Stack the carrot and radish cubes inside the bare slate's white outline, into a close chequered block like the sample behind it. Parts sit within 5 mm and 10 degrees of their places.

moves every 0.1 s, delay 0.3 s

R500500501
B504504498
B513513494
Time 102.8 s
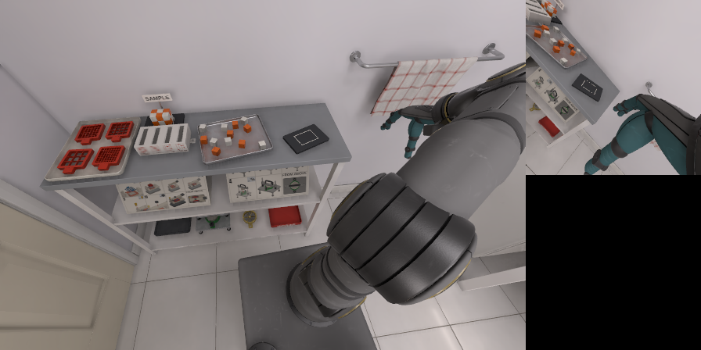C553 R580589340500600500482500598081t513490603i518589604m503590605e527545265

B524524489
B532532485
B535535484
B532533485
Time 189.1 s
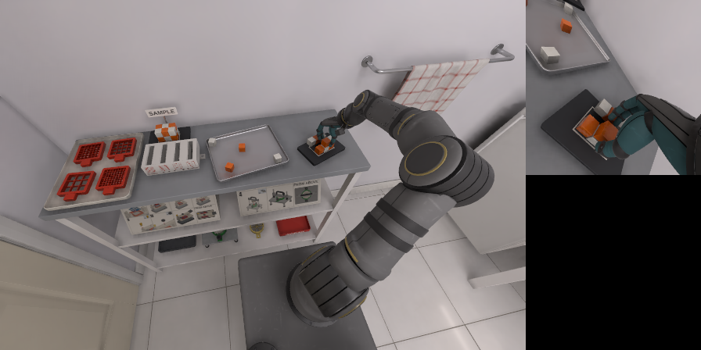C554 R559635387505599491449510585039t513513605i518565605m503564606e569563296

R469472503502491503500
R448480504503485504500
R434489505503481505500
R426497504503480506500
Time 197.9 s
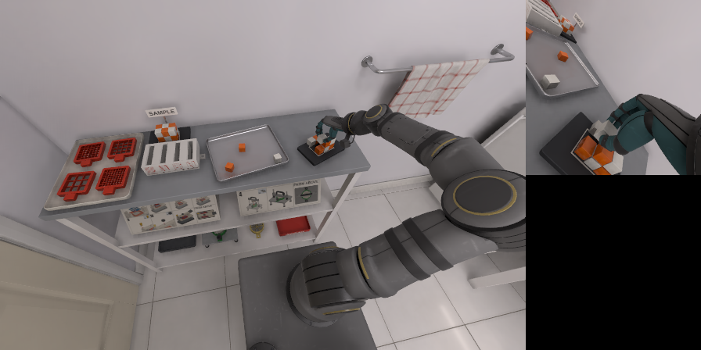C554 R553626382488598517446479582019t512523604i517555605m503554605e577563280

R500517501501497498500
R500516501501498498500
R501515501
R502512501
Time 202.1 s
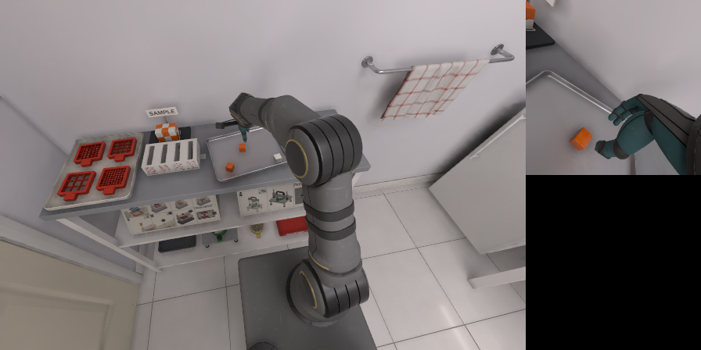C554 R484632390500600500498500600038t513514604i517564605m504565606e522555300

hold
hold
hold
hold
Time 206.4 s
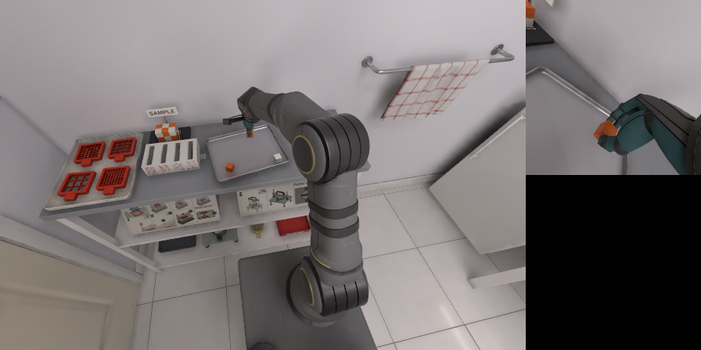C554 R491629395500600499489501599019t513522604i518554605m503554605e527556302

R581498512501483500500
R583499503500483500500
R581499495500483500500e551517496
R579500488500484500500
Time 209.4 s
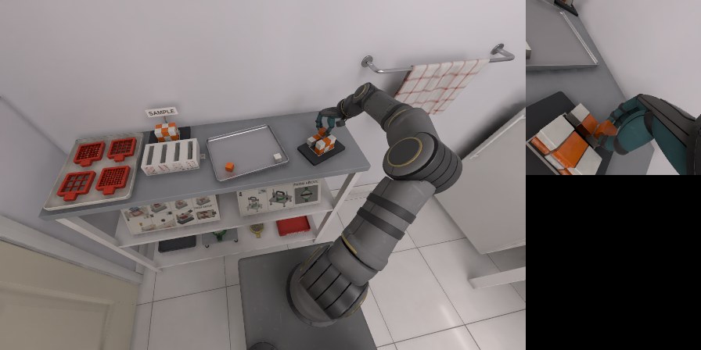C554 R559634400500600499443501582019t513522604i518554605m503554605e569570305

Rt500504500i500498500m500499500
Rt500499500i500501500m500501500
Rt500499500
Rt500498500i500502500m500502500
Rt500498500i500503500m500503500
Rt500497500i500504500m500504500
Ri500503500m500504500
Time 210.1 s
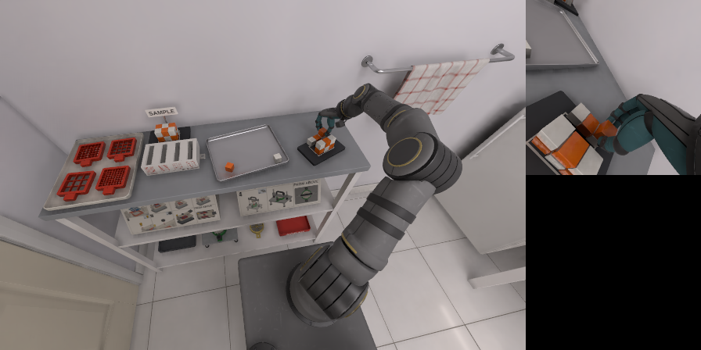C554 R559635400501600499443501582023t513520605i518556605m503556605e569570305

hold
Ri500501500
R500498501i500501500
R499488501
R497476501501502500500
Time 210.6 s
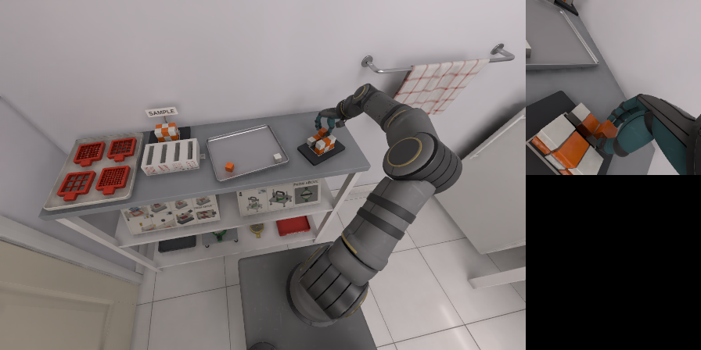C554 R559635400501600499443501582030t513518605i518559605m503560605e569570305

R490472502501512500500
R482475503501522500500t500501500
R473485504501530500500
R467493505502533499500
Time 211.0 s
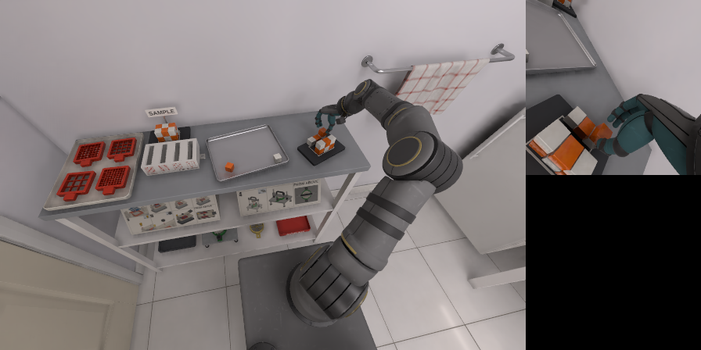C554 R558630400501600500444500583031t513517605i518560605m503561605e568569304

R464498503502534499500
R464500501503534499500
R464500497503534499500
R464500494503533499500
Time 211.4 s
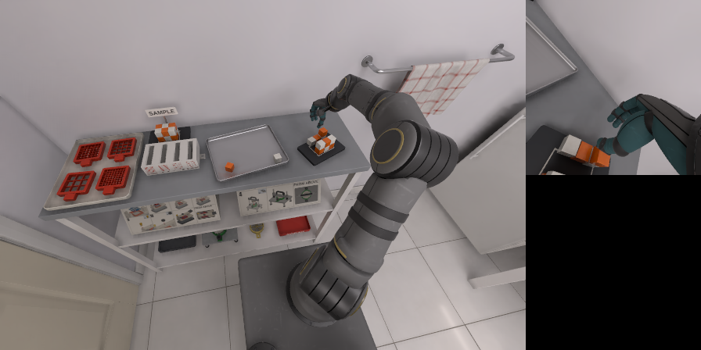C554 R549626402501600500475500597030t513518605i518560605m503561605e557560301

R465500491502533499500
R466501488502534499500
R469503485502535499500
R471504482503535499500
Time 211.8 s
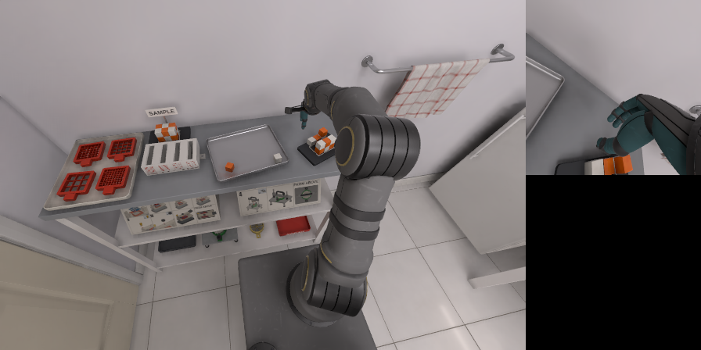C554 R537626401502600502514497599030t513518605i518560605m503561605e540554300

R473505478503534498500
R476505475502534498500
R478506472502534498500
R481507471502534499500
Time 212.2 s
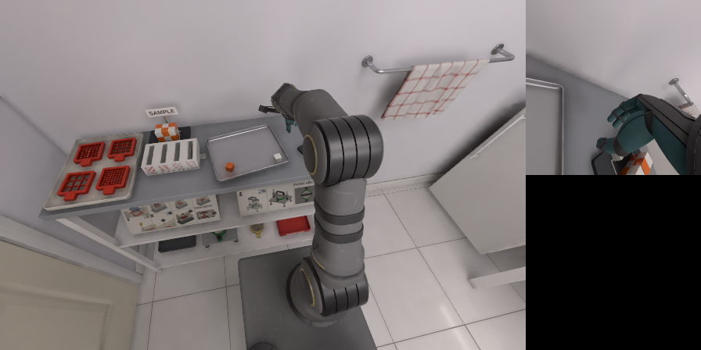C554 R527627395504600504551495586030t513518605i518560605m503561605e528553298

R483508469501534499500
R485508468501533499500e487506505
R488508468500525499500
R490508470500516500500
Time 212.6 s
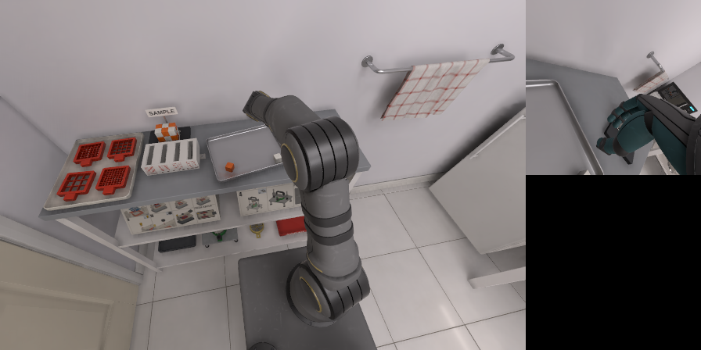C554 R519629386507600505580492559030t513518605i518560605m503561605e520554297

R494506478
R497504488
R500502496499501500500
R500501499
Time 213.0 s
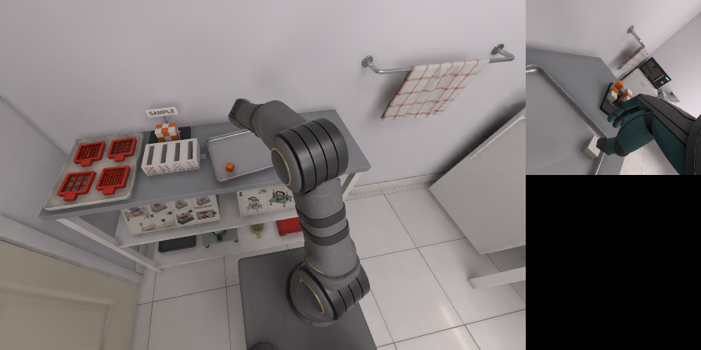C554 R515632376508600504593491535030t513518605i518560605m503561605e517555297

hold
hold
hold
hold
hold
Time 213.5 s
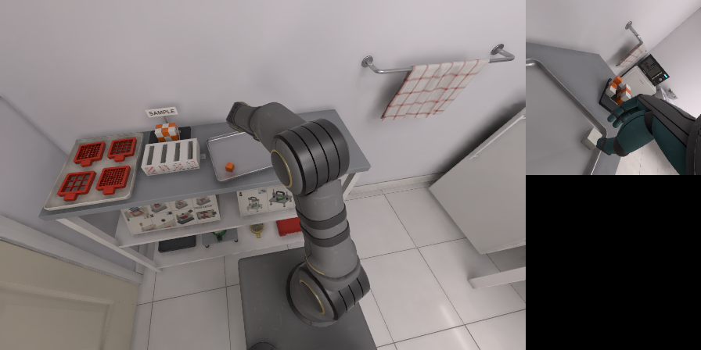C554 R514632374508600503594491534030t513518605i518560605m503561605e517555296

R502500500
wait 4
R501507502500499500500t500498500i500502500m500502500
R502515503500498500500
R502522503500497500500
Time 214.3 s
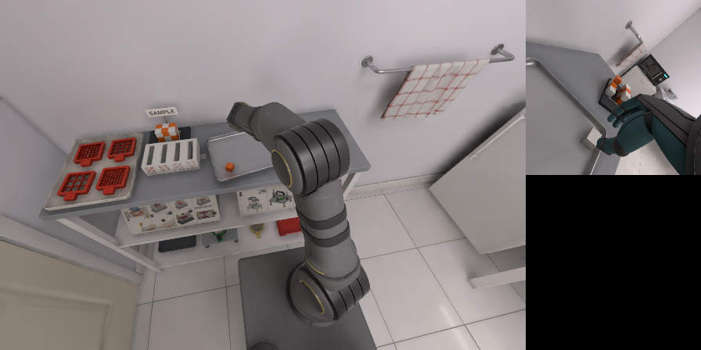C554 R514632374508600503594491534030t513518605i518560605m503561605e517555296

R501523502
R501520501
R501516500
R501509500
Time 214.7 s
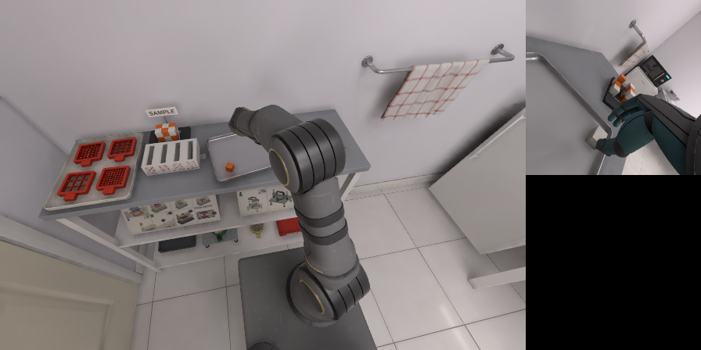C554 R515637374508600503593491536033t513517605i518562605m503562605e516556297

hold
hold
hold
Rt500503500i500498500m500497500
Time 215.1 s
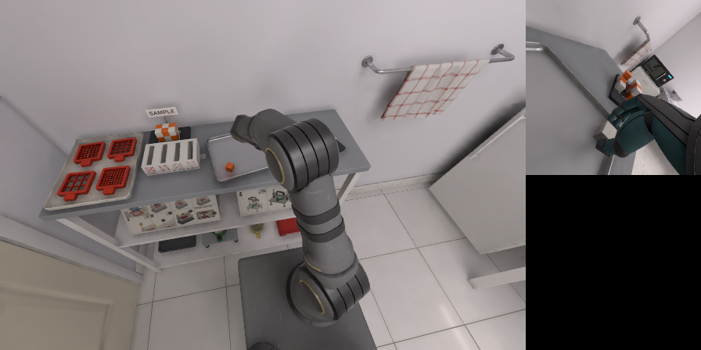C554 R515643374508600503593491537033t513517605i518562605m503562605e515557299

Rt500506500i500496500m500495500
Ri500496500
Rt500505500i500496500m500495500
Rt500504500i500496500m500495500
Rt500504500i500496500m500495500
Rt499499500i500496500m501500500
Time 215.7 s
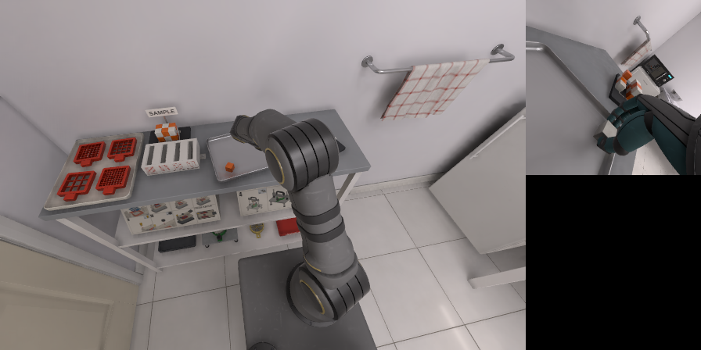C554 R515643374508600504593491537026t513521605i518559605m503559605e515557299

Rt500505499i500498500m500498499
Rt500510497i500496498m500497498
Rt501516495i500494498m500495498
R500498500t501514496i500493498
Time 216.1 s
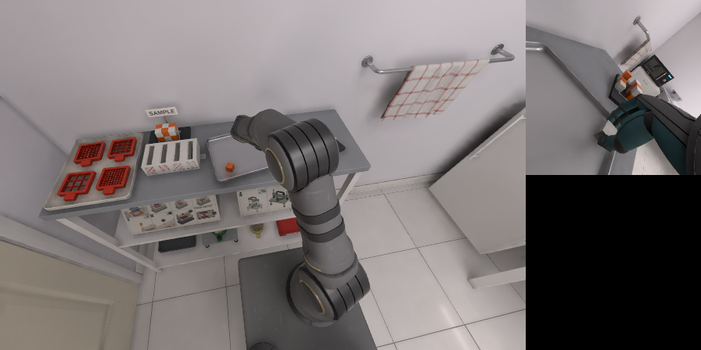C554 R515643374508600504593491537021t513522605i518556605m503556606e515557299

R500488500i499492498m500495498
R501475501500498500500
R502467505500491500500
R504466510500483500500
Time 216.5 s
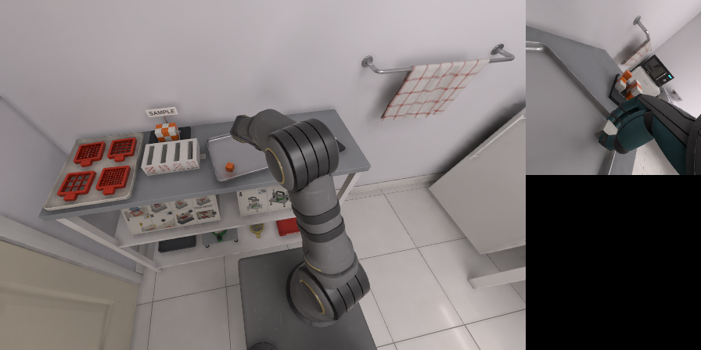C554 R515643374508600504593491537019t513525604i518556605m503555605e515557299

R507473517500475500500
R510481522500470500500
R512489526500467500500
R514492527500466500500
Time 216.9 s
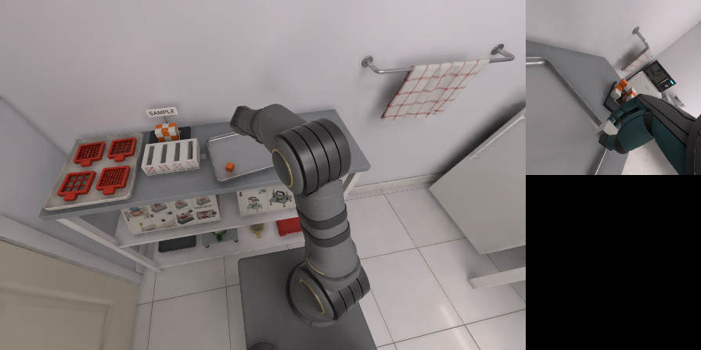C554 R515633376508600504589491545018t513524604i517555605m503555605e518554295

R516494527500466500500
R518495525500466500500
R521497524500466500500
R523497522500466501500
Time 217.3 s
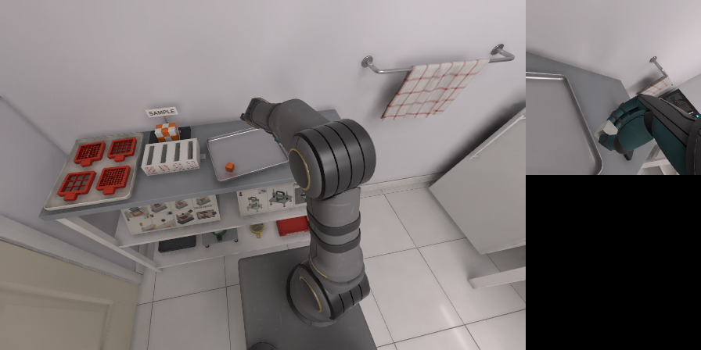C554 R518628384506600506567491574018t513524604i517555605m503555605e523551292

R526497519500466501500
R528498517501467501500
R530498514501467500500
R531498512501467501500
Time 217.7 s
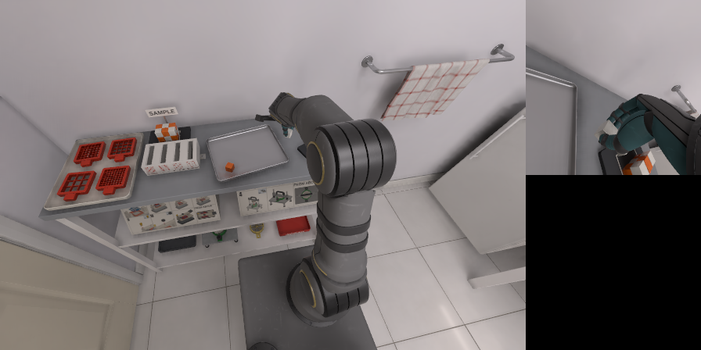C554 R525627392503600507533492594018t513524604i517555605m503555605e529550292

R532498508500466501500
R532498505500466502500
R532497502501465502500
R532497499501467502500e555526505
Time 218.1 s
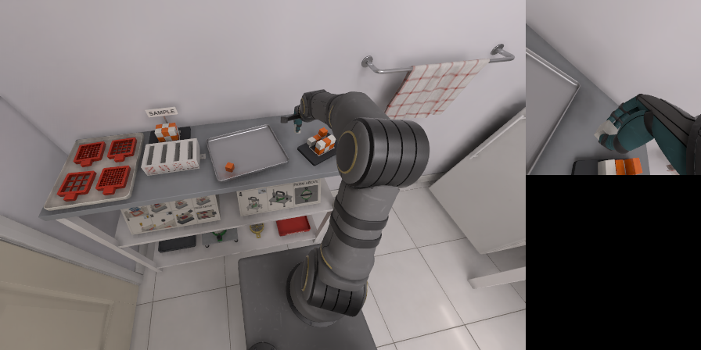C554 R534627397501600508495493600018t513524604i517555605m503555605e541552295

R532498497501475502500
R531499495501485501500
R522499496500493501500
R512500497
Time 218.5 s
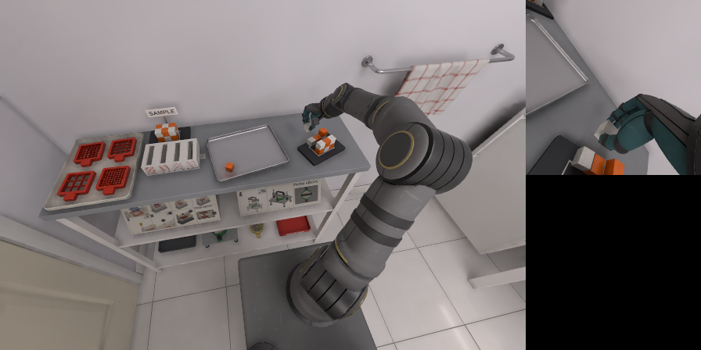C554 R545626398498600507457492590018t513524604i517555605m503555605e560558297

hold
R501500500
hold
hold
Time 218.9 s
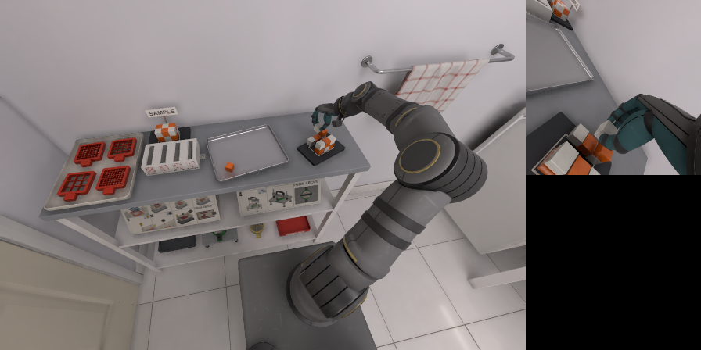C554 R553626396496600508445491583018t513524604i517555605m503555605e567563297

hold
hold
hold
R499500500
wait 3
R500505499500499500500t499512496m501496499
R500511499501498500500
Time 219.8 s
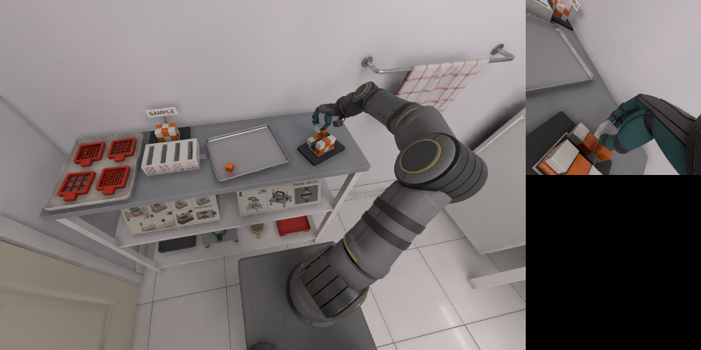C554 R553626396495600507445491583018t513524604i517555605m503555605e567563297

R501516499501498500500
R501517500501498500500
R502515501
R502513501
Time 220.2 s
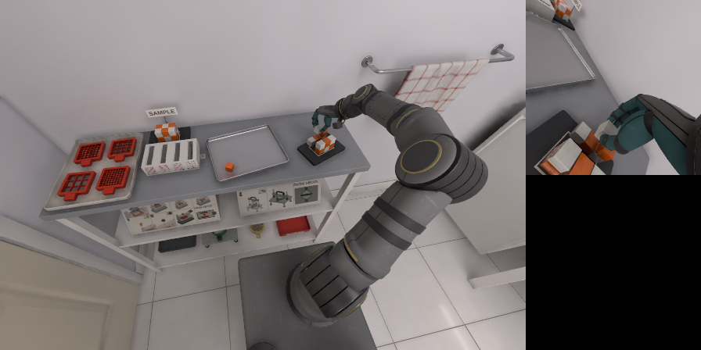C554 R553628396495600508444491582018t512524604i517555605m503556605e568563297

R501510501t502512497i500492498m500495499
R501507501
hold
hold
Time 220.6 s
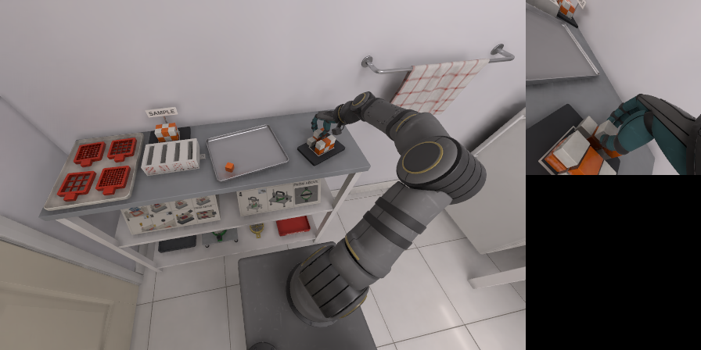C554 R553634396495600508443490581018t512524604i517555605m504556605e570565298

hold
Rt501506498i500496499m500497499
Rt499500500i500499500m500499500
Rt500499500i500501500m500501500
Rt500499500i500502500m500502500
Rt500498500i500503500m500503500
Rt500498500i500503500m500503500
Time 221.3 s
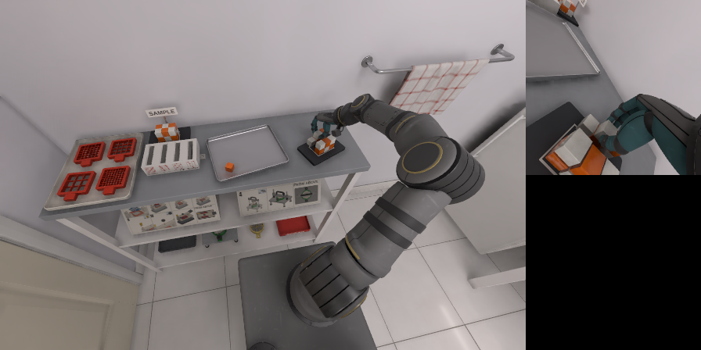C554 R554635396495600508443490581021t512522604i518556605m503556606e571566299

Rt500497500i500503500m500503500
Rm500503500
Rt500498500
hold
R499494500
R499482500
R490474497500498500500
R474472490499493499500
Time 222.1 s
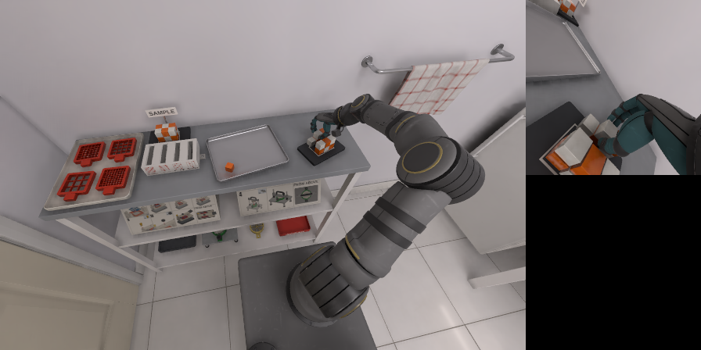C554 R554635396495600508443491581029t512519604i518560605m503561606e571566299

R456479483499489499500
R442488477498486498500
R436496474498485498500
R433500473498485498500
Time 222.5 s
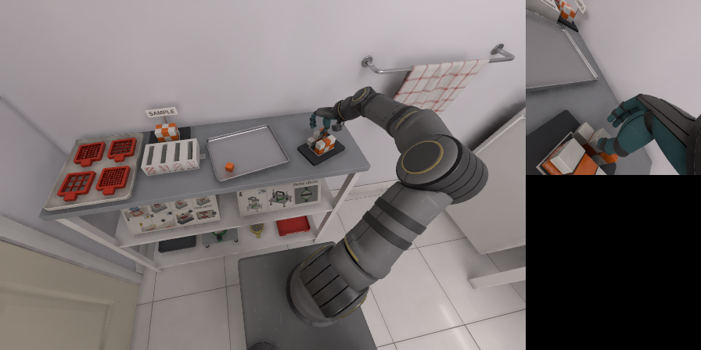C554 R551628395495600508441491580029t512519604i518560605m503561606e568563297

R432501473498485499500
R431501473498485499500
R432502473498484499500
R432504472498484498500
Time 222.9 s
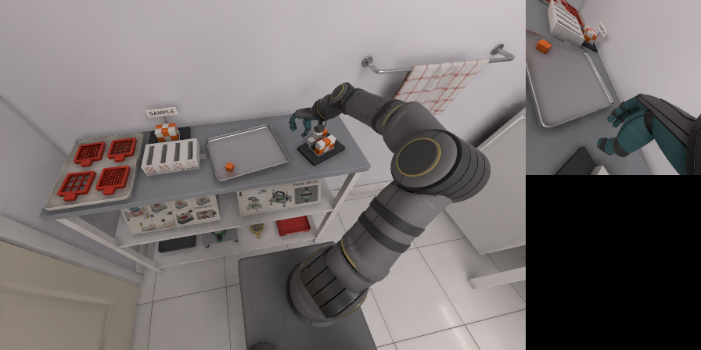C554 R530625387497600505428494569029t512519604i518560605m503561606e562558294

R432506473498485498500
R432508473498485499500
R434510474499485499500
R437512474499485499500
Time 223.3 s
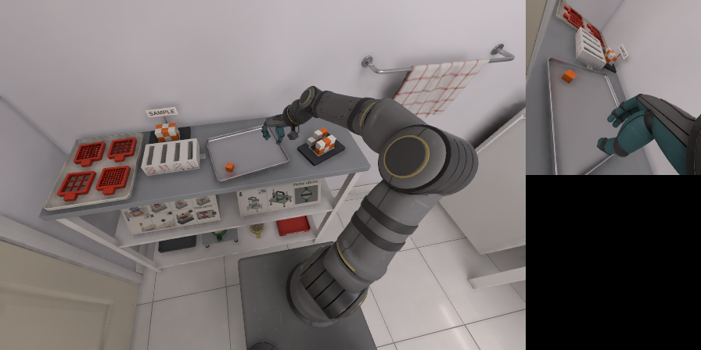C554 R507626378498600503417497555029t512519604i518560605m503561606e556555294

R445512477499488499500
R455510482
R470507488499497500500
R484504493
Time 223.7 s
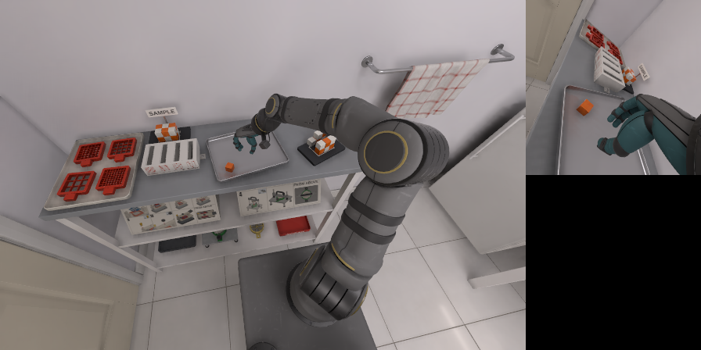C554 R484629368500600501408499539029t512519604i518560605m503561606e549555299

hold
R499500500
hold
hold
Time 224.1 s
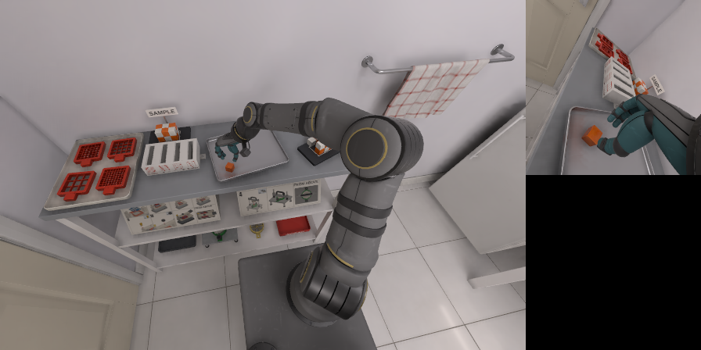C554 R472632363500600500406500534029t512519604i518560605m503561606e544556302

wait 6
R501507500500501500500t501495500i500504500m500504499
R501515500500502500500
R501522500500503500500
R500523500t500498500m500501500
R501520500i500501500
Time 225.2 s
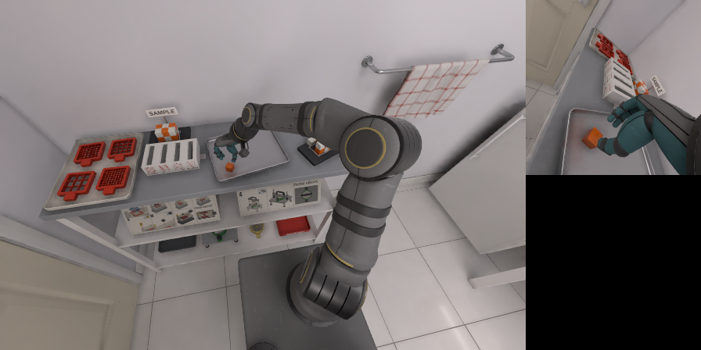C554 R471633363500600500406500534031t512518604i518561605m503562606e544556302

R501516500
hold
R500504500
hold
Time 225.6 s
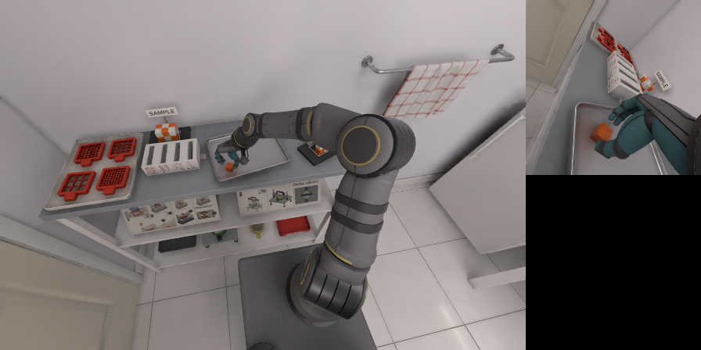C554 R472640363500600500407500536038t513514604i518564605m503565605e544558305

hold
R501500500
hold
Rt500505500i500495500m500495500
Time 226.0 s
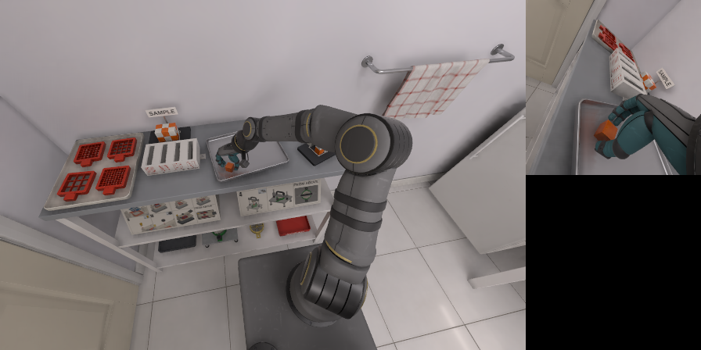C554 R471643363500600500407500536038t513514604i518565605m503565605e544559306

hold
Rt500505500
Rt500504500i500495500m500495500
Rt500504500i500495500m500495500
hold
Rt500504500i500495500m500495500
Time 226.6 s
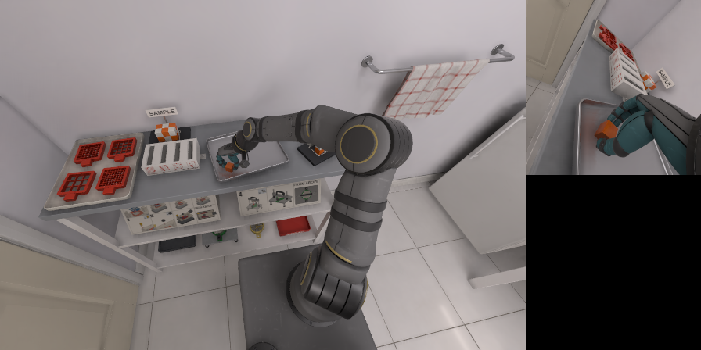C554 R472643363500600500407500536030t513518604i518560605m503560605e544559306

Rt500499500i500495500m500495500
Rt500501500i500499500m501500500
Rt500507498i500498499m500500499
Rt501514497i500496498m500499499
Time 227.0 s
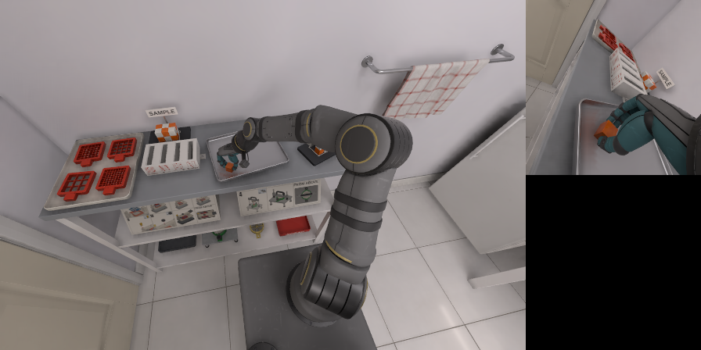C554 R472643363500600500407500536022t513521605i518556605m503556605e544559306

Rt501515496i500493497m500497498
R500493501t501512497i500492498m500495499
R500480501t501512497i499491498
R509467504501503500500
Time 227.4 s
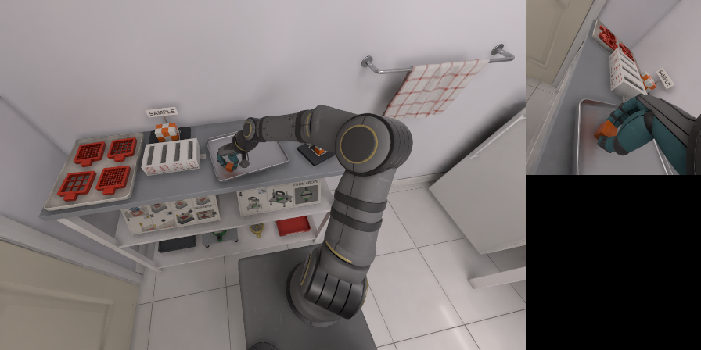C554 R472643363500600500407500536021t513522604i518555605m503556605e544559306

R524459509501507500500m500495498
R542463516500512500500
R558473523500515500500
R568484527499517500500
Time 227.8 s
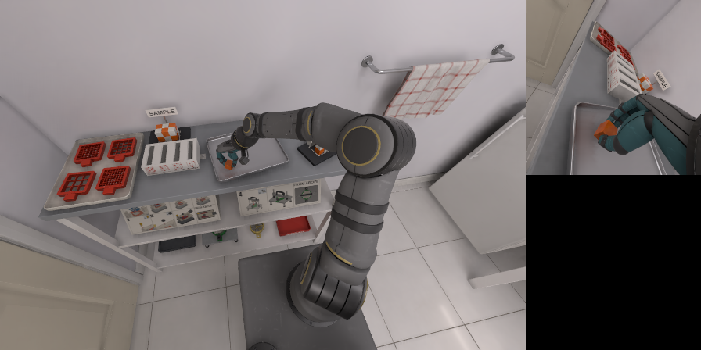C554 R472638363500600500407500537019t513523604i517555605m503555605e544557303

R573491529500517500500
R575495529500518500500e519502492
R575497529500518500500
R575499530500518500500
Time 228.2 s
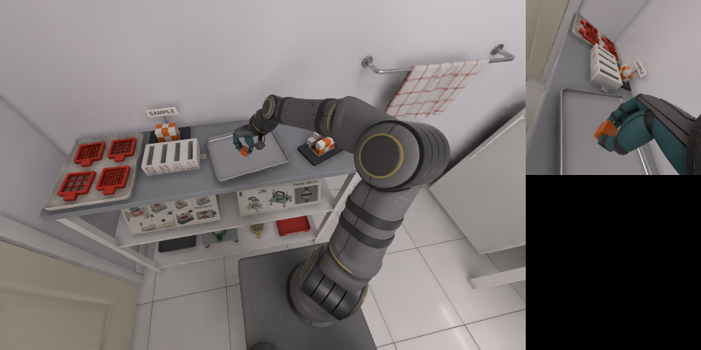C554 R489627370500600500414500551019t513523604i517554605m503555605e548553295

R575499530500518500500
R574500529500518500500
R572500528500517500500
R564500525500514499500
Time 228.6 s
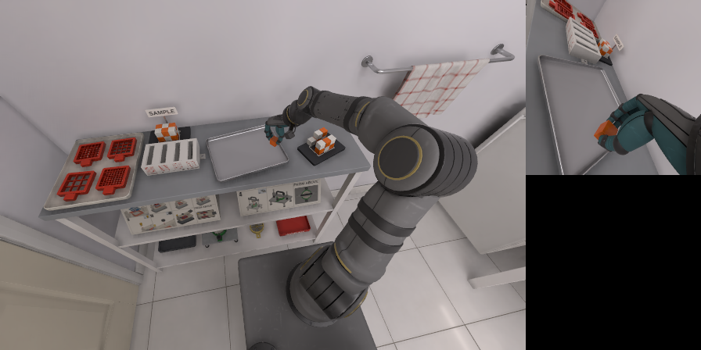C554 R514626380500600500427499568019t513523604i517554605m503555605e554554292

R552500521500510499500
R536500514
R520500508
hold
